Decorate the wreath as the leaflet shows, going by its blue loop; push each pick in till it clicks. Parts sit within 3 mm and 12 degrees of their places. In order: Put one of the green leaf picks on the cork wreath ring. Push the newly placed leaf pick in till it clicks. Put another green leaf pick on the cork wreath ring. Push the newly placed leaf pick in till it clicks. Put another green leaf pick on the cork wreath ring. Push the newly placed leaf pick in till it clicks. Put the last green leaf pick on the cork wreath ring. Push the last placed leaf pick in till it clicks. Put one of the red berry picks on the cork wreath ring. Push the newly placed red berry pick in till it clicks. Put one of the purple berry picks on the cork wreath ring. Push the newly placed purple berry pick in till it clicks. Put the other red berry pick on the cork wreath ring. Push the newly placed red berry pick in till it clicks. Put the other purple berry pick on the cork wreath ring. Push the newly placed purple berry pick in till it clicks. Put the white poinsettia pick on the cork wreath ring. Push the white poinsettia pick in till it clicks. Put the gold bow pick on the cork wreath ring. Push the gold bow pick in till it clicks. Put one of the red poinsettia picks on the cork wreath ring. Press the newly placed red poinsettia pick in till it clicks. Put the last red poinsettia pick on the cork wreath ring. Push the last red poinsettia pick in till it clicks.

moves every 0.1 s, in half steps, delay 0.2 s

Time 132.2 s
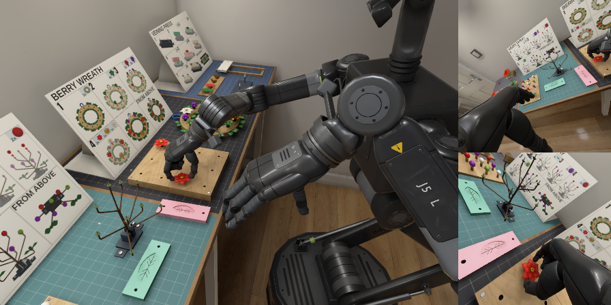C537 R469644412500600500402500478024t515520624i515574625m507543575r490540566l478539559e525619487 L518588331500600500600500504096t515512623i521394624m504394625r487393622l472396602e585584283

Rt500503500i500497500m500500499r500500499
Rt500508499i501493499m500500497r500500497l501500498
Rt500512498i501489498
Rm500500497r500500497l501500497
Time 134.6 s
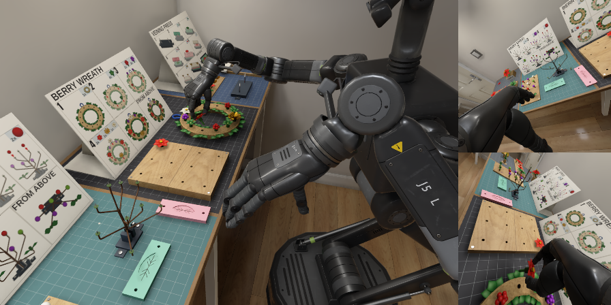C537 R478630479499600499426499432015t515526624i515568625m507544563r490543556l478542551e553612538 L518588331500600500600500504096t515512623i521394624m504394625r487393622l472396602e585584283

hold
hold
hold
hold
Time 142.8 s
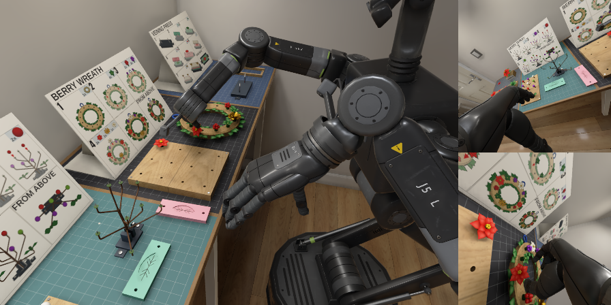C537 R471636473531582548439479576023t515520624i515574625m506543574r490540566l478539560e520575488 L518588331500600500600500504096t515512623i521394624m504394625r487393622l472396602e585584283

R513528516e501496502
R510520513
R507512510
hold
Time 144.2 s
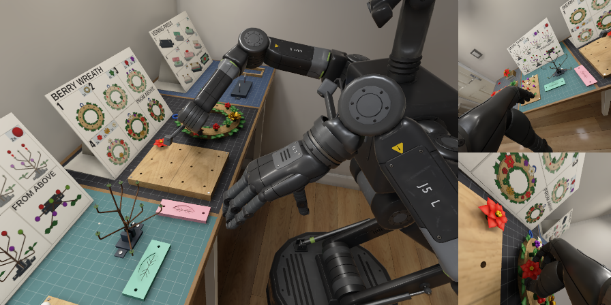C537 R473644476531582548439478576020t515523624i515574625m506543573r490540565l478539559e520575489 L518588331500600500600500504096t515512623i521394624m504394625r487393622l472396602e585584283

Ri501498500l500501498
Rm500500498r500501498
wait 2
R505498502493496505500
R507494501489490509500
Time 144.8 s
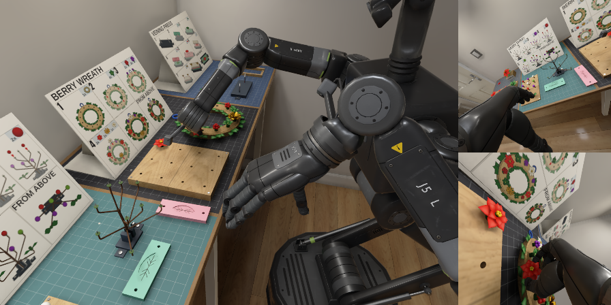C537 R473644476531582548439478576020t515523624i515573625m506543569r490541561l479540555e520575489 L518588331500600500600500504096t515512623i521394624m504394625r487393622l472396602e585584283

R510490504484486513500
R511490506482484514500t500503499i500495499
R511490506482484514500t500503500
R511492506482484514500i500497500
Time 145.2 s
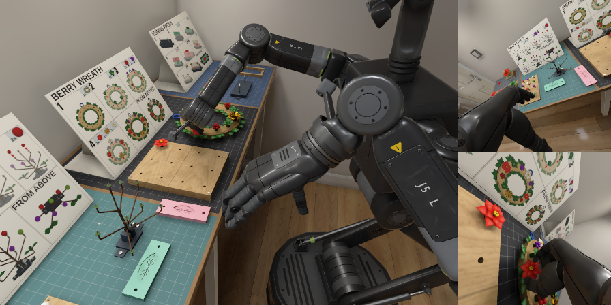C537 R474643476521588543435480573018t516525624i515572625m506543568r490541561l479540555e523572498 L518588331500600500600500504096t515512623i521394624m504394625r487393622l472396602e585584283

R511492506478482516500t500503500
R512492508476480515500t500504499
R511492511476480515500i501496499
R511492511475482513500
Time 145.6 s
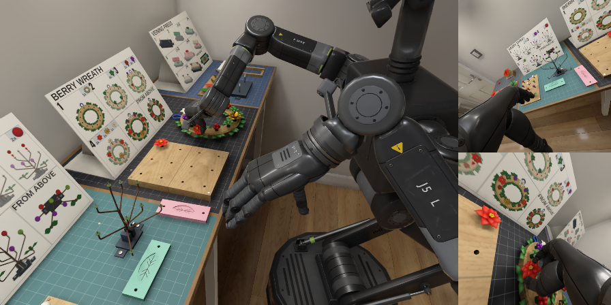C537 R476642477506595531427483567016t516526624i515571625m506543568r490541561l479540555e529569511 L518588331500600500600500504096t515512623i521394624m504394625r487393622l472396602e585584283

R509492511475482513500e543500565
R510494513474480511500i500496500e546504563
R510496513474480511500e551508565
R508496514473480509500
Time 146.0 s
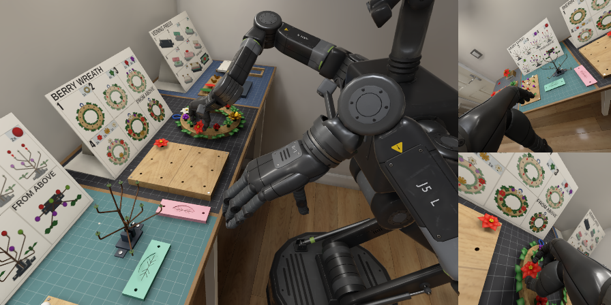C537 R477641478493599513420487558016t516526624i516571625m506543568r490541561l479540555e538569525 L518588331500600500600500504096t515512623i521394624m504394625r487393622l472396602e585584283

R508496514473480509500
R506498515473482507500
R505498513474482506500
R503498512476482506500
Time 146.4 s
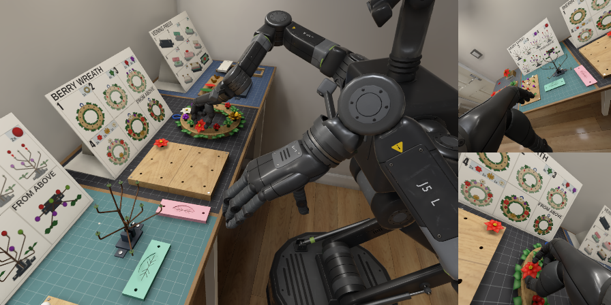C537 R478640480486599492413492548015t516526624i515571625m506543568r490541561l479540555e550574538 L518588331500600500600500504096t515512623i521394624m504394625r487393622l472396602e585584283

R503498512478484505500
R503500512477486503500
R503500512479486502500
R502500510483488501500
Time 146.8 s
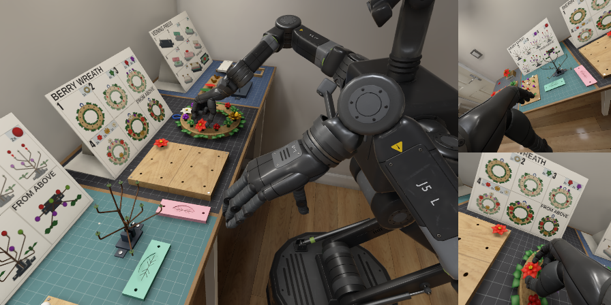C537 R479640482485595472407496537015t516526624i515570625m506543568r490541561l479540555e560579546 L518588331500600500600500504096t515512623i521394624m504394625r487393622l472396602e585584283

R500500506490492502500
R501498502
hold
Rt499503500
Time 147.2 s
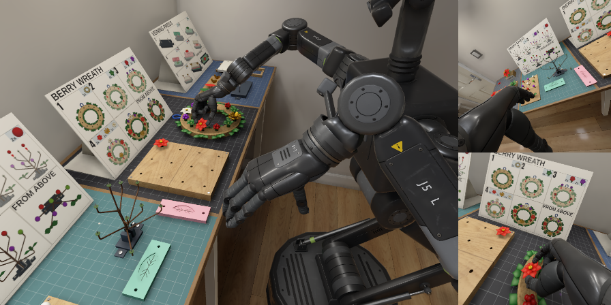C537 R479641483486591462405498530015t516527624i515570625m506543568r490541561l479540555e565581548 L518588331500600500600500504096t515512623i521394624m504394625r487393622l472396602e585584283

Rt500503500i500498499
hold
Rt500501501i500497501m500500506r500499505l500499504
Rt500502501i500499501
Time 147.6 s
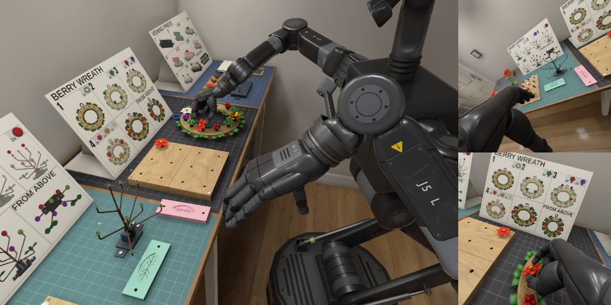C537 R479640483486591462405498531010t515530624i516567625m506543568r490541561l479540555e565580548 L518588331500600500600500504096t515512623i521394624m504394625r487393622l472396602e585584283

Ri500498501
Rt500504500i500495500
Rt500505500i500495500
hold
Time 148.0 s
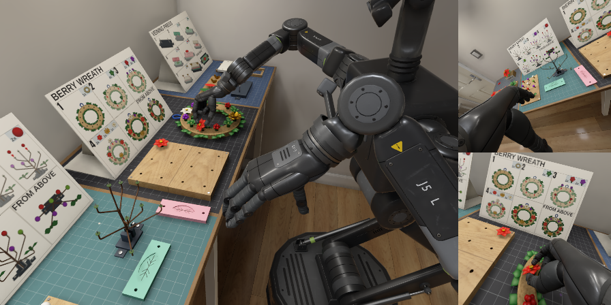C537 R479640483486591462405498531007t515532625i516565626m506543574r490540566l478539559e565580548 L518588331500600500600500504096t515512623i521394624m504394625r487393622l472396602e585584283

R503494501497494503500t500503499i500496499
R503488501497486508500t500503498i500495498m500500497r500500498l501500498
R503484501497480512500t500504499i501494499r500500497
R501484502495474513500m500500497l501500497
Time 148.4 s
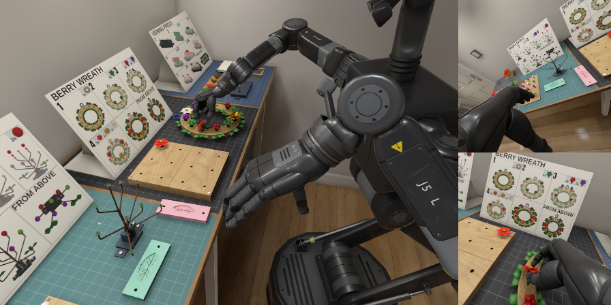C537 R479640483486591460404497528001t515536624i516561625m506543574r490540566l478539559e567581549 L518588331500600500600500504096t515512623i521394624m504394625r487393622l472396602e585584283

R501490502491470515500t500501501i500499501m500500502r500500502l500500502
R503496501490470517500t500502501i500498501
R503500501490470517500t500502501i500497501
R501498502489472515500t499504500i500495500
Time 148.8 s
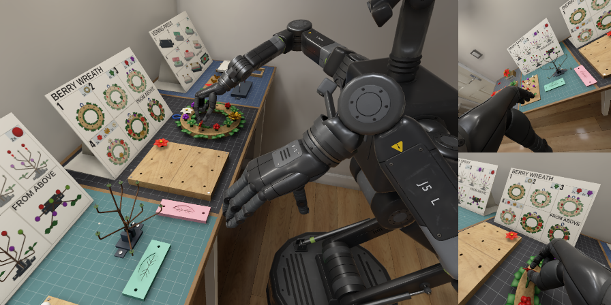C537 R479637483485587453401487508000t515539624i516557625m506543572r490540565l479539558e572583551 L518588331500600500600500504096t515512623i521394624m504394625r487393622l472396602e585584283

R501496502493482509500t500502499
R500498500t500505498i501495498m500500498r500500498l500500498
Rt500506498i501494498m500500497r500500497
R502498499r500500498
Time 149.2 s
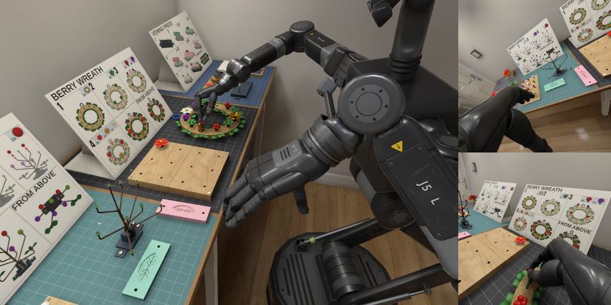C537 R479637483486583446403479493000t515541624i516553626m506543574r490540566l479539560e573584552 L518588331500600500600500504096t515512623i521394624m504394625r487393622l472396602e585584283

R503482501t500499500i500501500r500500499
R501464502t500487501i499512501m500500501r500500501l501500501
R499462503506492500500t500476501i498523501m500500503r500500502
R498470505514480498500t500476500i498523500l500500502
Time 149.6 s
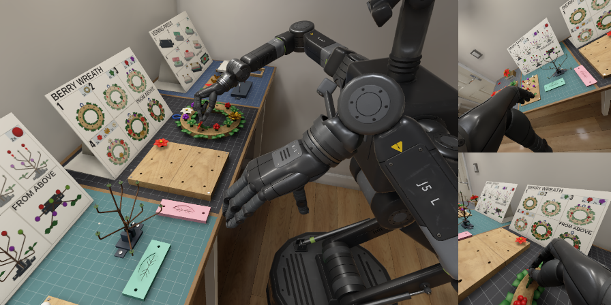C537 R479635483486583446403479493000t514542624i517552625m506543571r490540564l479539558e574583552 L518588331500600500600500504096t515512623i521394624m504394625r487393622l472396602e585584283

R496480506520474496500i499516499
R496486506522472495500
R496490506523472497500
R498492505522472500500
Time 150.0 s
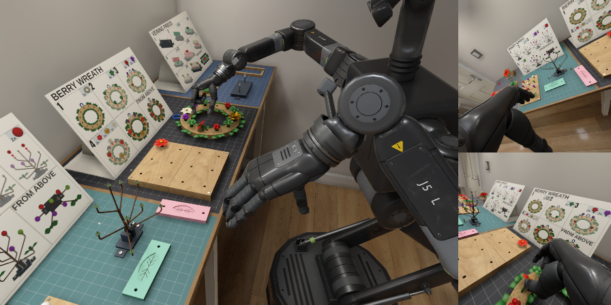C537 R478630484495588454404482477027t515518624i515576625m506543574r490540566l479539560e571581551 L518588331500600500600500504096t515512623i521394624m504394625r487393622l472396602e585584283

R498490505520470502500
R499488507520470502500
R499490507521472504500e478482490
R498490505521472504500
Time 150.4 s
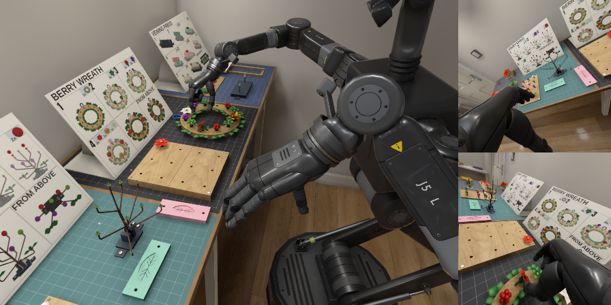C537 R478628486503595468412488455029t514516624i515577625m506543574r490540566l478539560e566580548 L518588331500600500600500504096t515512623i521394624m504394625r487393622l472396602e585584283

R499490507522472506500
R499490507520472507500
R500492506520474507500
R500492506519474509500
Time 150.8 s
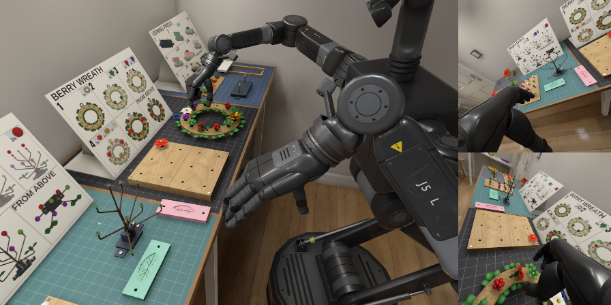C537 R477627488505599485424494436029t514516624i515577625m506543574r490540566l478539560e561577546 L518588331500600500600500504096t515512623i521394624m504394625r487393622l472396602e585584283

R500492506517478508500
R502494504511484506500
R503494501506490504500
R503496501503496501500
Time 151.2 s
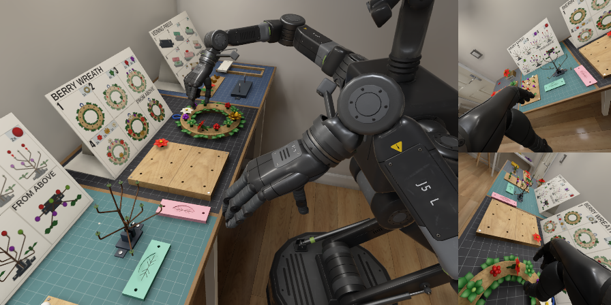C537 R477626490501600498437499423029t514516624i515577625m506543574r490540566l478539560e559576545 L518588331500600500600500504096t515512623i521394624m504394625r487393622l472396602e585584283

hold
hold
R505502496501494502500t500504500i500496500
R507506491502486504500t501504500i501497500l500500499
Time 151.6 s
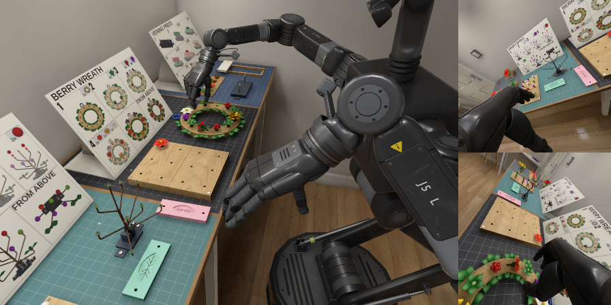C537 R477625490500600500439500421029t514516624i515577625m506543574r490540566l478539560e559575544 L518588331500600500600500504096t515512623i521394624m504394625r487393622l472396602e585584283

R509510485504480505500t501508499i501493499m500500498r500500498l501500498
R512514482506474508500t500500501i500499500m500500501r499500500l501500500
R515516479504468509500t500503500i500496500m500500499l501500500
R515516479504466509500t500498501i500501501m500500501r500500501l500500501
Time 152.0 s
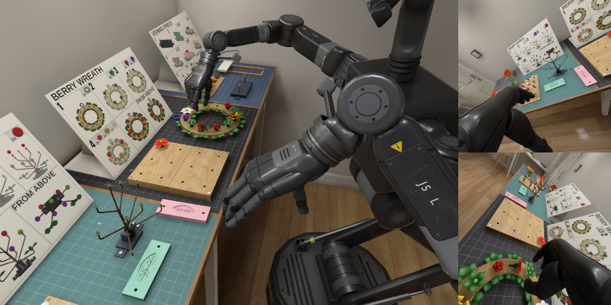C537 R478628487496600503451500413021t515522624i516572625m506543573r490540565l479539559e558577544 L518588331500600500600500504096t515512623i521394624m504394625r487393622l472396602e585584283

R516516480505468511500i500501500e495506498
R514518481503470512500t500499500e497502499
R509530485501476508500
R502542490502484504500
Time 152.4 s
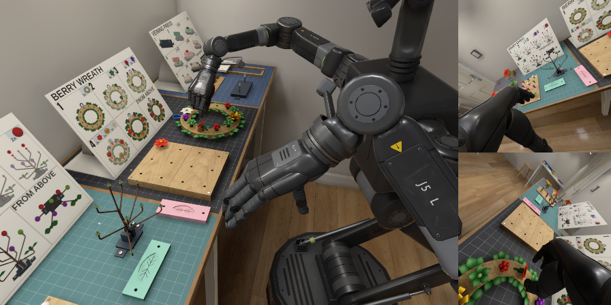C537 R481632483487599504474500404023t515520625i515573625m506543574r490540566l479539559e557578544 L518588331500600500600500504096t515512623i521394624m504394625r487393622l472396602e585584283

R497544497
R496540502
R499532503
R498522501
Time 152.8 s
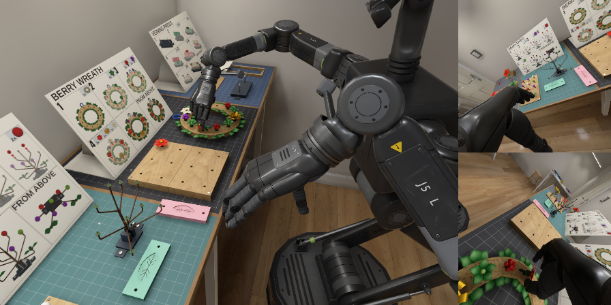C537 R480641482485599503481500402023t515520624i515574625m506543574r490540566l479539559e555582543 L518588331500600500600500504096t515512623i521394624m504394625r487393622l472396602e585585283

R500512500
hold
hold
hold
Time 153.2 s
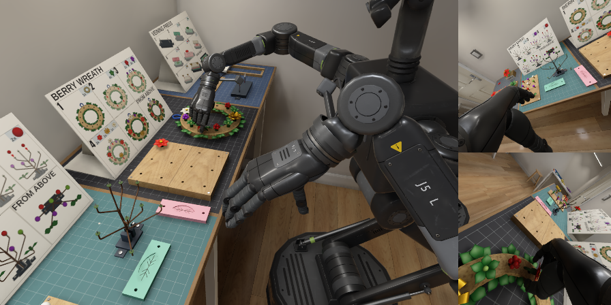C537 R480645482485599503480500402023t515520624i515574625m506543574r490540566l479539559e554583542 L518588331500600500600500504096t515512623i521394624m504394625r487393622l472396602e585585283

R501496502t500505500i500496500
hold
R501496502t500505500
Rt500504500i500496500
Rt500504500
Ri500496500
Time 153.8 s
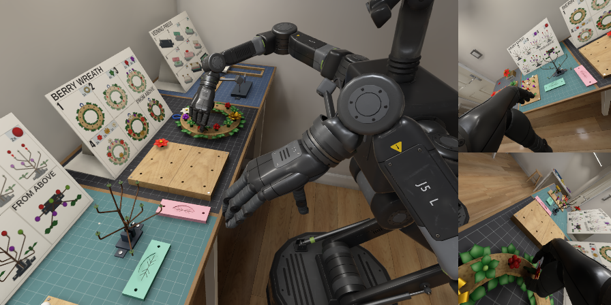C537 R480644482485599503480500402016t515525624i516570625m506543574r490540566l479539559e554583542 L518588331500600500600500504096t515512623i521394624m504394625r487393622l472396602e585585283

Rt500504500i500496500
Rt500504500
Ri500496500
Rt500504500i500496500
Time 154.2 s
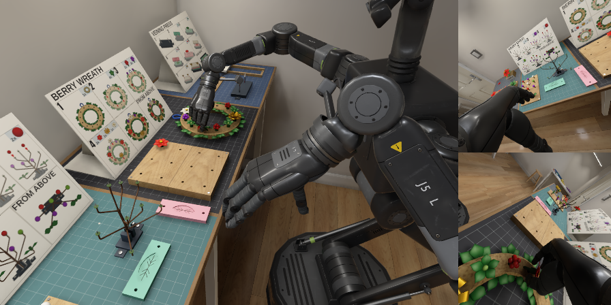C537 R480644482485599503480500402010t515530624i516565625m506543574r490540566l479539559e554583542 L518588331500600500600500504096t515512623i521394624m504394625r487393622l472396602e585585283

Rt500504500i500496500
Ri500496500
Rt499504500i500496500
Rt500501500i500499500
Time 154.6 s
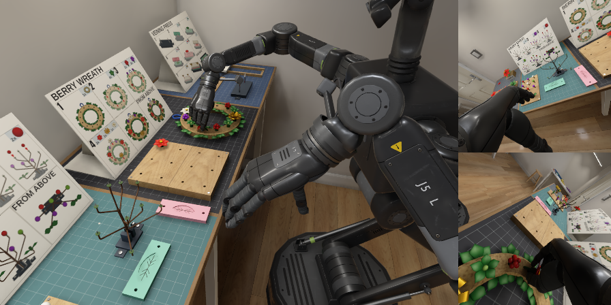C537 R480644482485599503480500402003t516534624i516561625m506543574r490540566l479539559e554583542 L518588331500600500600500504096t515512623i521394624m504394625r487393622l472396602e585585283

Rt500505498i501495498m500500499r500500499l500500499
Rt501507498i501493498m500500497r500500497l501500497
Rt501508498i501492498
Ri501493498m500500497r500500497
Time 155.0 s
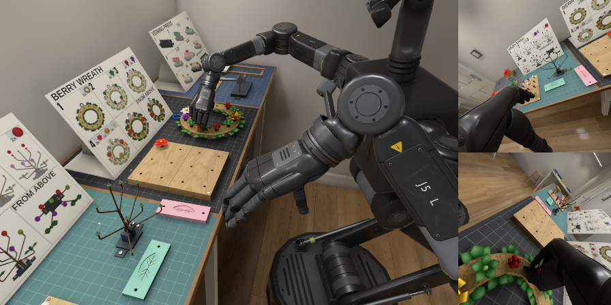C537 R480644482485599503480500402001t515535624i516560625m506543573r490540565l479539558e554583542 L518588331500600500600500504096t515512623i521394624m504394625r487393622l472396602e585585283

Rm500500497r500500497l500500498
R503488501500500504500m500500497l500500498
R503478501502500510500m500500497r500500497l500500498
R502478499503500516500
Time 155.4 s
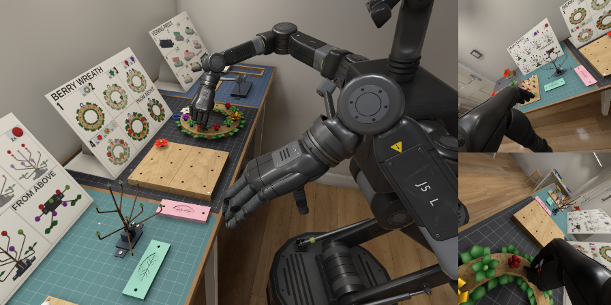C537 R480644482484599503480500402001t515536624i516559625m507544569r490540561l479539555e555583543 L518588331500600500600500504096t515512623i521394624m504394625r487393622l472396602e585585283

R504484498504498520500m500500497r500501498l500501498
R504490500504500520500e523492512
R504492500503500516500
R502492499502500510500m500501498r499501499l500501499
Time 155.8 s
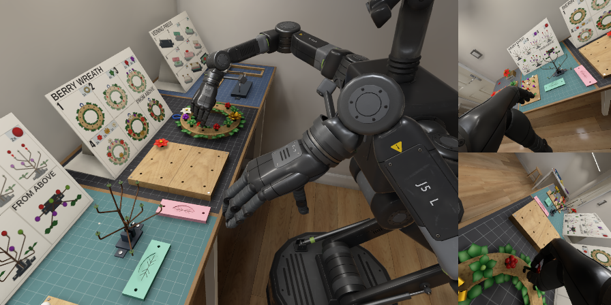C537 R479641482473596505481500402001t515536624i516560625m507544566r490540559l479540553e559582545 L518588331500600500600500504096t515512623i521394624m504394625r487393622l472396602e585584283

hold
hold
hold
R503500501500500506500
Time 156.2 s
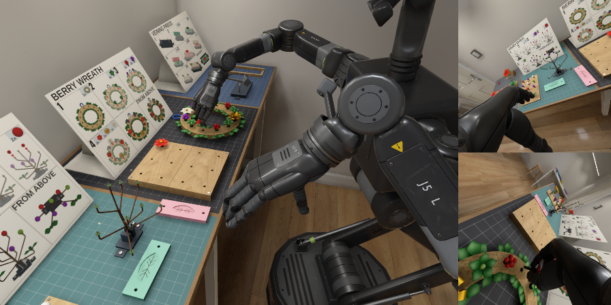C537 R479640482467594507481500402001t515536624i516560625m507545564r490541558l478541552e560581546 L518588331500600500600500504096t515512623i521394624m504394625r487393622l472396602e585584283

R504500500502500514500
R506502500504500524500
R506502500507500532500
R506502500508500534500
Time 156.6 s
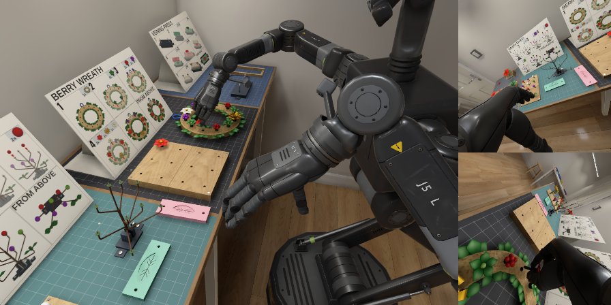C537 R479640482460591508481500402001t515536624i516560625m507545564r490541558l478541552e563582547 L518588331500600500600500504096t515512623i521394624m504394625r487393622l472396602e585584283

R504502498506498534500
R504504498506498534500
R504504498506500534500
R504504498505500528500
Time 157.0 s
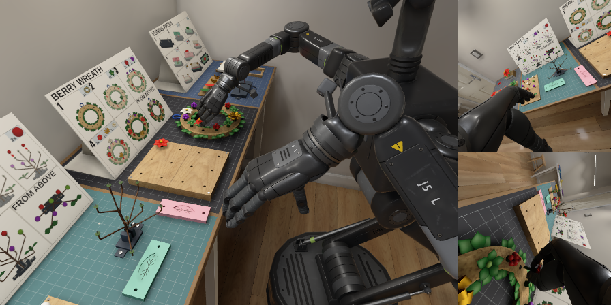C537 R479641482438578512481500402001t515536624i516560625m507545564r490541558l478541552e569585550 L518588331500600500600500504096t515512623i521394624m504394625r487393622l472396602e585584283

R504504498505500522500
R503508501503500516500
R502508499502498514500
R500504500
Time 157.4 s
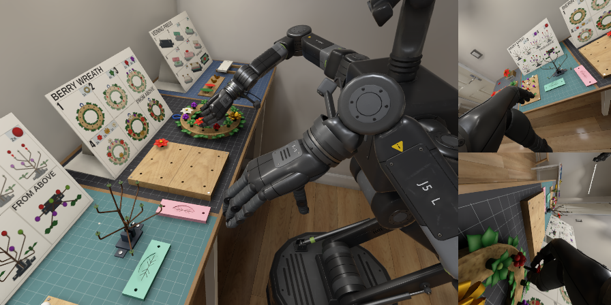C537 R479641482425564514481500402001t515536624i516560625m507545564r490541558l478541552e572589552 L518588331500600500600500504096t515512623i521394624m504394625r487393622l472396602e585584283

hold
hold
hold
R501502502
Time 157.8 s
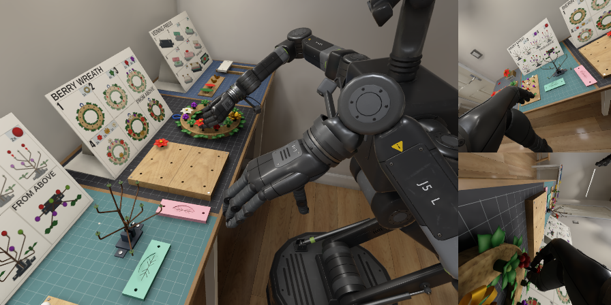C537 R479642482422561514482499402001t515536624i516560625m507545564r490541558l478541552e572590552 L518588331500600500600500504096t515512623i521394624m504394625r487393622l472396602e585584283

R501506502
R501508502501502502500t501506498i501494498m500500501r500501500
R503510501502502504500
R504512500502500506500l500500501
R504510498501500508500
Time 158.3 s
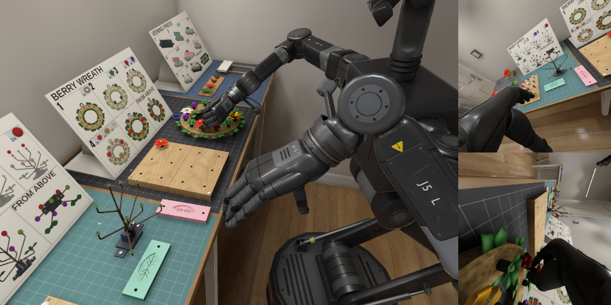C537 R479644482421560515481500402001t516536624i516560625m507545565r490542558l478541552e572591552 L518588331500600500600500504096t515512623i521394624m504394625r487393622l472396602e585584283

R502506499
hold
Rt501504499i500496499m500499501r500500501
Rm500499502l501500501
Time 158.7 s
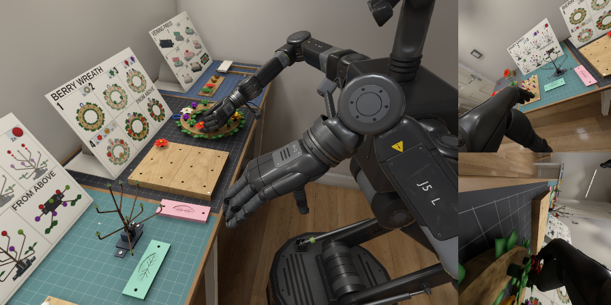C537 R479646482419557515481500402001t516536624i516560625m507545565r490542558l478541553e573593552 L518588331500600500600500504096t515512623i521394624m504394625r487393622l472396602e585584283

Rt500503499i500497499
Rt500501500i500499500m500501500l500499500
Rt500499500i501500500m500501499r500500499l500500499
Rt500499500i500501500
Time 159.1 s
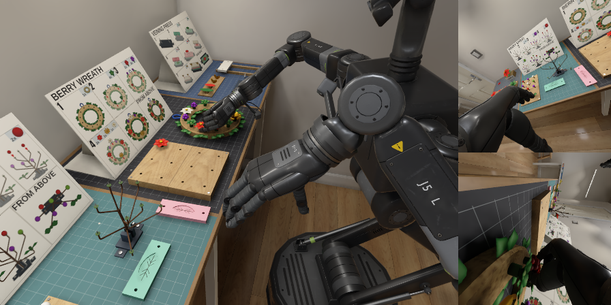C537 R479646482419557515481500402001t516536624i516560625m507544567r490542559l478541554e573593552 L518588331500600500600500504096t515512623i521394624m504394625r487393622l472396602e585584283

Rt500498500i500502500m500500499
Rt500498500i500503500
Rt500493500i500506500m500500501r500500501l500500501
Rt500488500i500511500m500499505r500500503l500499504
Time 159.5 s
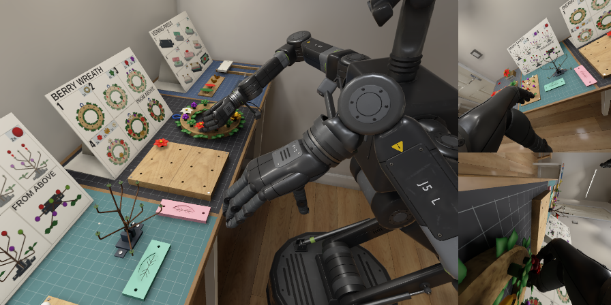C537 R479646482419557515481500402004t516534624i516562626m507545565r490542558l478541553e573593552 L518588331500600500600500504096t515512623i521394624m504394625r487393622l472396602e585584283

Rt499484500i499515500r500500504
Rt499482500i499517500m499500506l500500503
Rt500487500i500511500m499500504r500500502l501500502
Ri500505500m500500503r500500502
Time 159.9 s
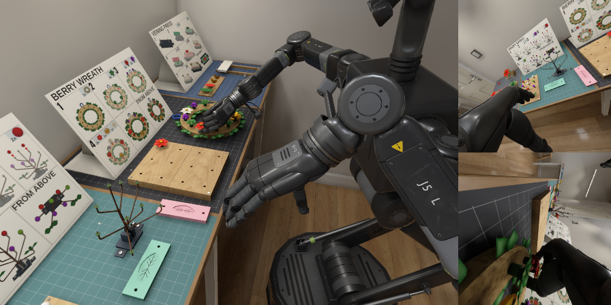C537 R479646482419557515481500402024t515520624i515575626m507544570r490542562l478540556e573593552 L518588331500600500600500504096t515512623i521394624m504394625r487393622l472396602e585584283

Rm500500502
Rr500500502l500500501
R503496501r500499501
R503480501r500499501
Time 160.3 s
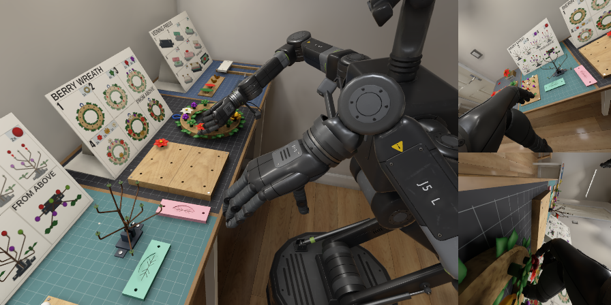C537 R479646482419557515481500402038t515510624i515583626m506544574r490542564l478540558e573593552 L518588331500600500600500504096t515512623i521394624m504394625r487393622l472396602e585584283

R500462500499500498500r500499501l501499501
R497458497499504492500
R494464496497510484500r500499501e482472494
R492476492494514474500e472470490
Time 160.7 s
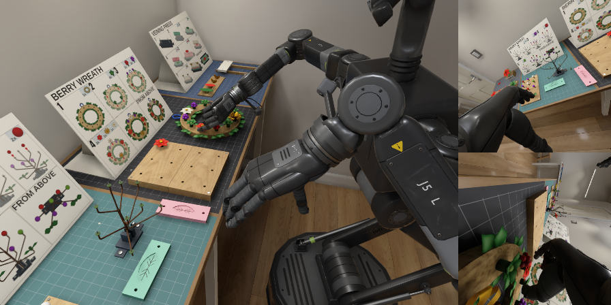C537 R479640482421559516480500402038t515510624i515583626m506544574r490541565l479539559e573590552 L518588331500600500600500504096t515512623i521394624m504394625r487393622l472396602e585584283

R490486491492518471500
R490494491491518469500
R490492491489518470500
R490492491488518471500
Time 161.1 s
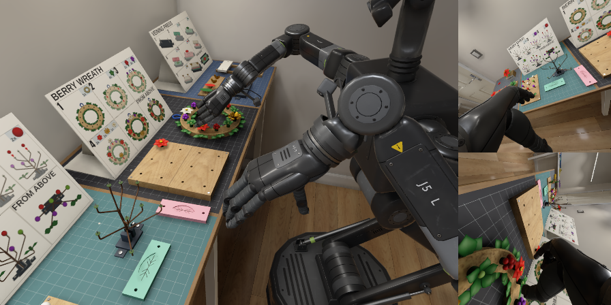C537 R478637480437575521468500405038t515510624i515583626m506544574r490540566l479539559e566585549 L518588331500600500600500504096t515512623i521394624m504394625r487393622l472396602e585584283

R490492491488520471500
R488494492488520471500
R489494494486518473500
R489494494485518474500
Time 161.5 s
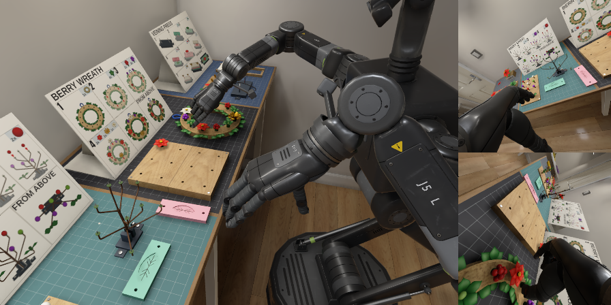C537 R476637478459589521455500411038t515510624i515583626m506544574r490540566l479539559e559582545 L518588331500600500600500504096t515512623i521394624m504394625r487393622l472396602e585584283

R491494493484518472500
R491494495482518473500
R490494496481518475500
R490496496482518477500e481496486
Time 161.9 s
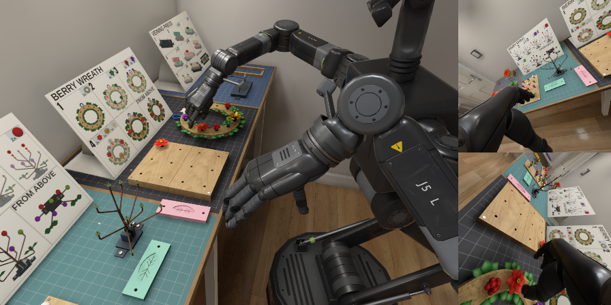C537 R474636477481597514443500418038t515510624i515583626m506544574r490540566l479539559e554580542 L518588331500600500600500504096t515512623i521394624m504394625r487393622l472396602e585584283

R491498495482516477500e484494487
R494502496486512482500e487498490
R497506499491510489500
R500506500
